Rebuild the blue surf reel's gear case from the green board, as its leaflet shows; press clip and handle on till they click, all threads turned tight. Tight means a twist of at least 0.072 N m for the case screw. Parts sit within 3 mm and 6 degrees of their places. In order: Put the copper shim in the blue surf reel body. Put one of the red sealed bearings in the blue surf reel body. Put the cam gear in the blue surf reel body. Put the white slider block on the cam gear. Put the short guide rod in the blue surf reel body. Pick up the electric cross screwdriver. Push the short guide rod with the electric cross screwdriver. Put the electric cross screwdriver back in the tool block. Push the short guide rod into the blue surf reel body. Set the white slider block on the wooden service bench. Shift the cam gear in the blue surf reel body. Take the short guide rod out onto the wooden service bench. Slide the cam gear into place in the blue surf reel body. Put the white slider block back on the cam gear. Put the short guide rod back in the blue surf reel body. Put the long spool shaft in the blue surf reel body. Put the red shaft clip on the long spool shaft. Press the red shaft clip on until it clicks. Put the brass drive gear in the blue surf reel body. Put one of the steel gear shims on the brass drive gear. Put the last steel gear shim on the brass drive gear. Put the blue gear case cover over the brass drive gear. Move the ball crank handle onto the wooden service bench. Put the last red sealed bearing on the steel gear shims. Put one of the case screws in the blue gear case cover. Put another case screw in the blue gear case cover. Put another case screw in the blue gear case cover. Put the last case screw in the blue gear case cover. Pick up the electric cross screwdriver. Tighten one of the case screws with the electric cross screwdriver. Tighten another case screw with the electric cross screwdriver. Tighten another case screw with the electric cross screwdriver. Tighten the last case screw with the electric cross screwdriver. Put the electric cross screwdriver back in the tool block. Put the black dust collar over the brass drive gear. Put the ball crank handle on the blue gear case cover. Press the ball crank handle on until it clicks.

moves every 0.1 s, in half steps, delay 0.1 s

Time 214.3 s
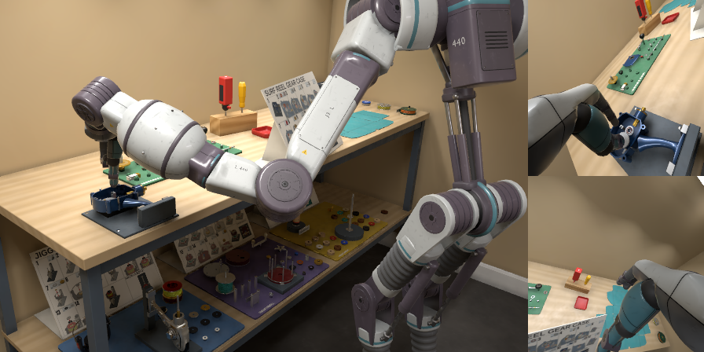C521 R539503693500600500456500590119t521486652i530630654m506630655e645496718 L411619543500600500532500405011t521464653i523420655m509446593e515602487

L601492519502490500500i500499500
L597494528502488498500e577534499
L584496535500486498500e565532508
L569496540500484498500
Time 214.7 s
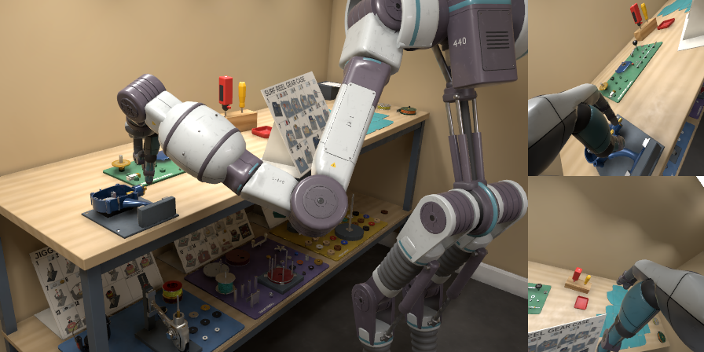C521 R540503693500600500456500590119t521486652i530630654m506630655e645497718 L435617548499600500540501408013t521466653i523418655m509446593e536611485

L557496542502480498500
L547498544502476498500
L537502544502474498500
L529502543500474500500
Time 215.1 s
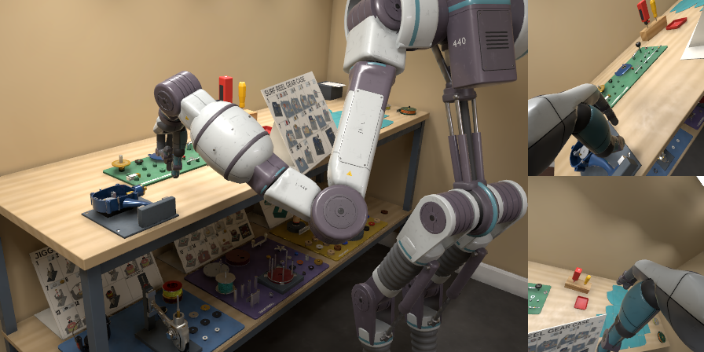C521 R540503693500600500456500590119t521486652i530630654m506630655e645496718 L445616556500600500552500415013t521466653i523418655m509446593e543615488

L520500543500472500500e519526537
L514502542500470500500
L508502539500470500500
L503504536500470500500
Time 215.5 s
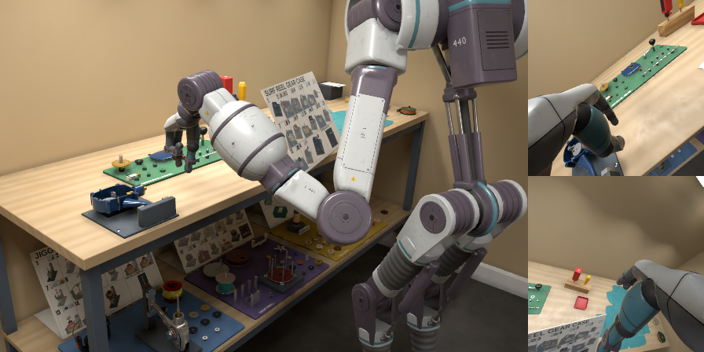C521 R540503693500600500456500590119t521486652i530630654m506630655e645496718 L450616565500600500569500428013t521466653i523418655m509446593e548621495

L501504535500470500500
L497504535500468500500
L495504536500468500500
L492504534500468502500
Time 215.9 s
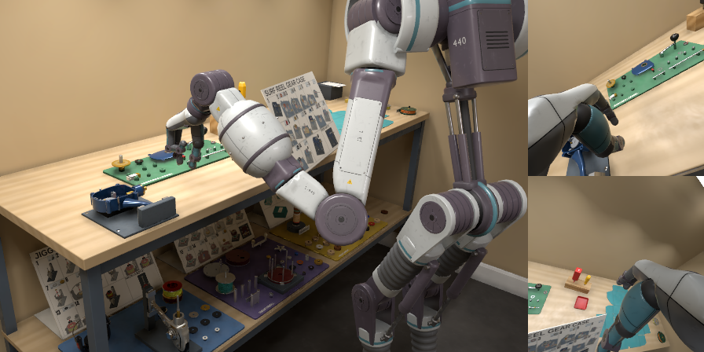C521 R540503693500600500456500590119t521486652i530630654m506630655e645496718 L450617573501600500584500446013t521466653i523418655m509446593e548625504

L490504531500468502500
L487504529500468500500
L485504527498468500500
L483506528498466500500
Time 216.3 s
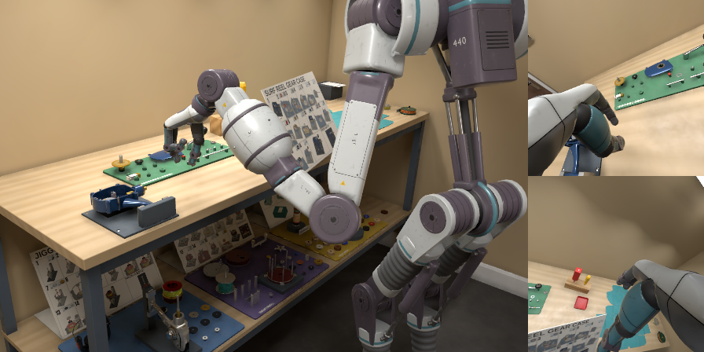C521 R540503693500600500456500590119t521486652i530630654m506630655e645496718 L448618580500600501595500468013t521466653i523418655m509446593e546629515

L479506527500466500500
L477506527500466500500
L476506525498466500500
L476508523498466500500
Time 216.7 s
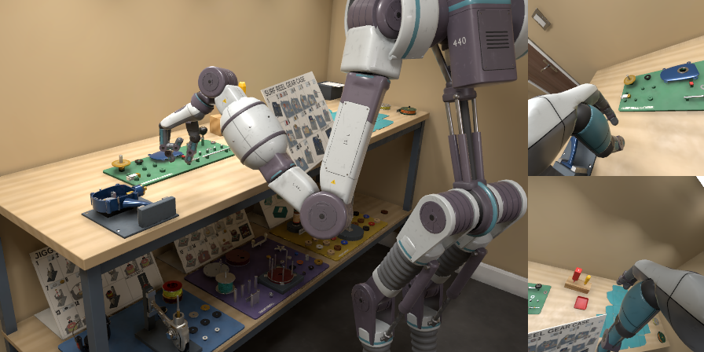C521 R540503693500600500456500590119t521486652i530630654m506630655e645496718 L443619585500600501600500493013t521466653i523418655m509446593e542632527

L474508521498466500500
L470508522498464500500
L467506521498466500500
L467506521498468500500
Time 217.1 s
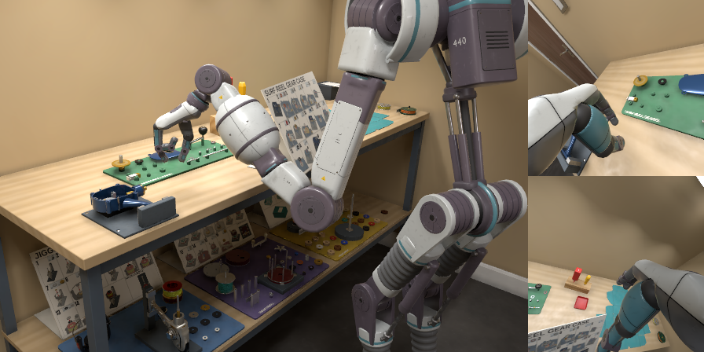C521 R540503693500600500456500590119t521486652i530630654m506630655e645496718 L438621590500600501598499520013t521466653i523418655m509446593e538633540

L467508519500468502500
L465508517500468502500
L460508516498468500500
L454508515498466500500e474492574
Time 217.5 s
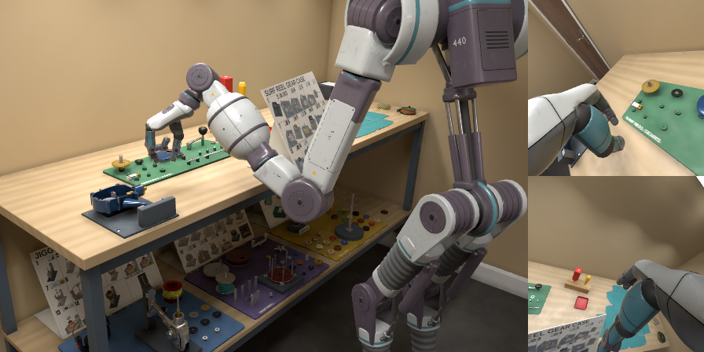C521 R540503693500600500456500590119t521486652i530630654m506630655e645496718 L429622594500600501589499546013t521466653i523418655m509446593e530632555

L450512514498466500500e479490592
L446512516500466500500e473484581
L439512514500468500500e465476572
L436512508498470500500e471474581
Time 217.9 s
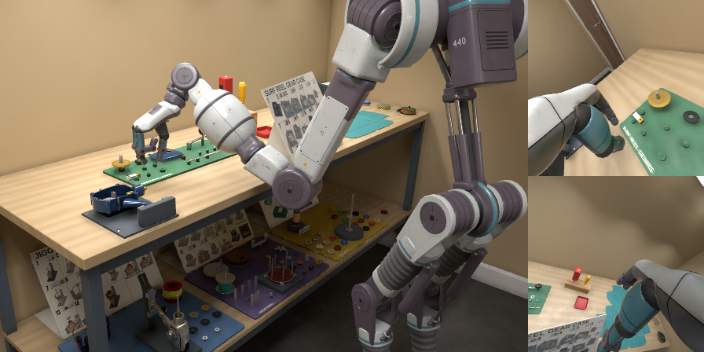C521 R540503693500600500456500590119t521486652i530630654m506630655e645496718 L419624597501600501576499565013t521466653i523418655m509446593e526630569

L450512505498478500500e480478565
L469508506498488502500
L486504501
L496502499
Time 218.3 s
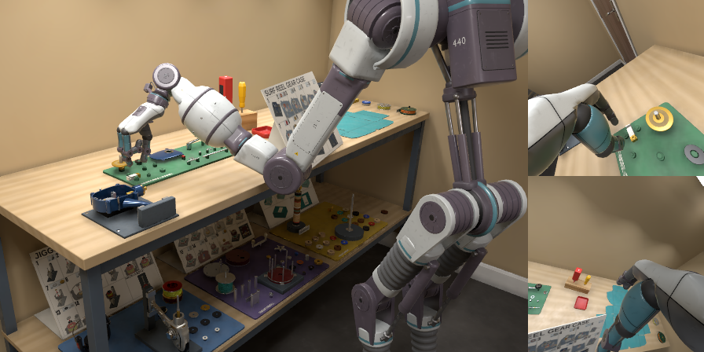C521 R540503693500600500456500590119t521486652i530630654m506630655e645496718 L409626599501600501564499577013t521466653i523418655m509446593e520625581

hold
hold
hold
L491522506
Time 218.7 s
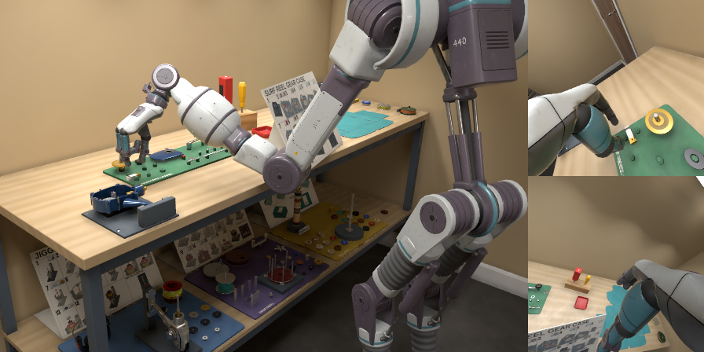C521 R540503693500600500456500590119t521486652i530630654m506630655e645496718 L408627599500600500564500577013t521466653i523418655m509446593e520625581

L483542509
L487544509
L494530503
L500516500
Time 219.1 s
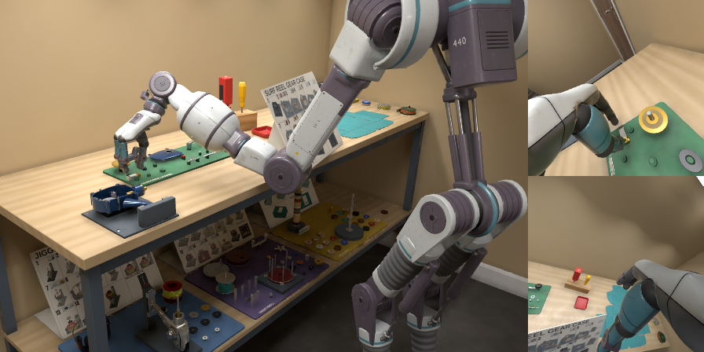C521 R540503693500600500456500590119t521486652i530630654m506630655e645496718 L406633600500600500564500577013t521466653i523418655m509446593e521625582

L502506500
L500502500
hold
hold
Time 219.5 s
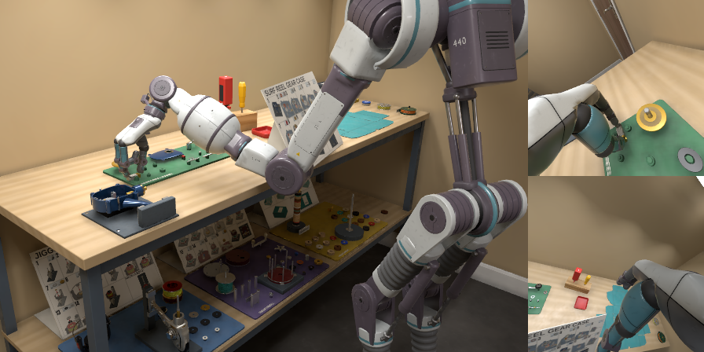C521 R540503693500600500456500590119t521486652i530630654m506630655e645496718 L406635600500600500564500577013t521466653i523418655m509446593e522626581

hold
hold
L500502500
hold
L500504500
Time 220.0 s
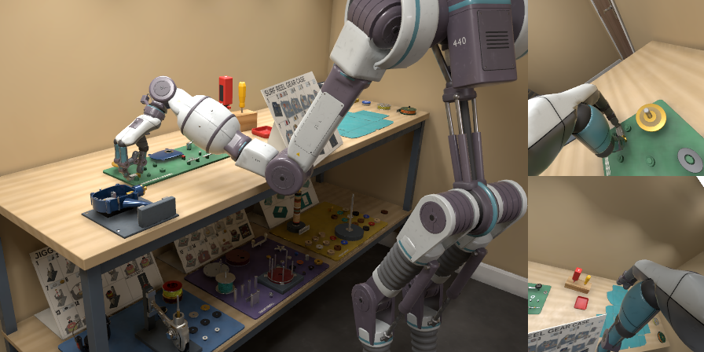C521 R540503693500600500456500590119t521486652i530630654m506630655e645496718 L406636600500600500564500577013t521466653i523418655m509446593e522626581

L500504500t500496500i500503500
Lt500495500i500505500
L500504500
Lt501495500i501506500
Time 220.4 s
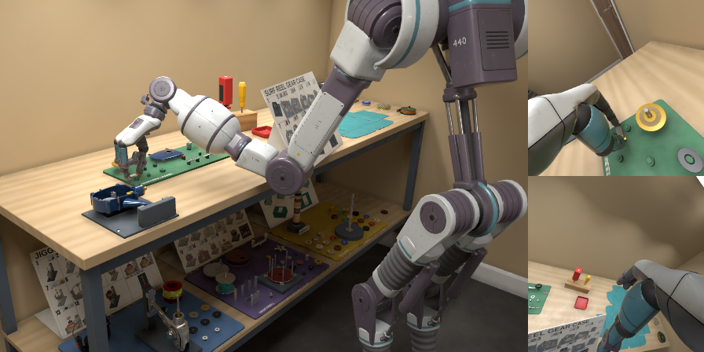C521 R540503693500600500456500590119t521486652i530630654m506630655e645496718 L406636600500600500564500577010t521464653i523420655m509446593e522626581

Lt501495500i501506500
L500504500i501506500
Lt500499500i500502500
Lt501495498i501505498m500500499
Lt501492497i501508497m500500496
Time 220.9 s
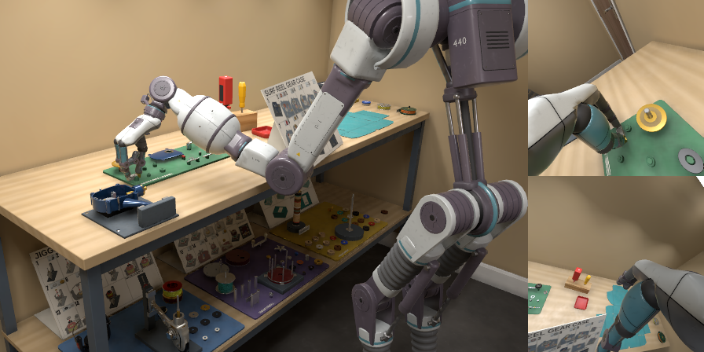C521 R540503693500600500456500590119t521486652i530630654m506630655e645496718 L405636600500600500564500577006t521462654i524424656m509446593e522626581

L500504502t501489497i502511497
Lm500500496
Lm500500496
Lm500500496
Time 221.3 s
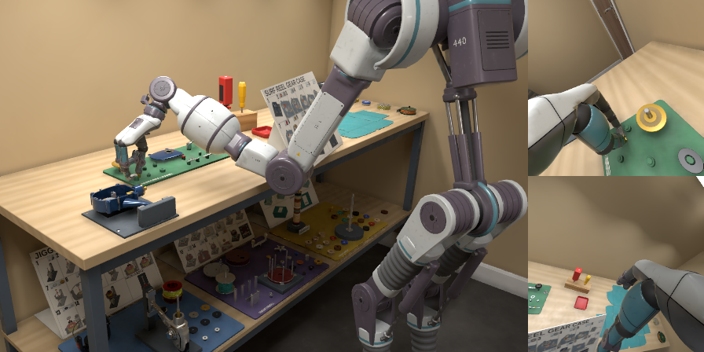C521 R540503693500600500456500590119t521486652i530630654m506630655e645496718 L405636600500600500564500577006t521461653i524424656m509446589e522626581

Lm500500496
hold
Lm500500496
hold
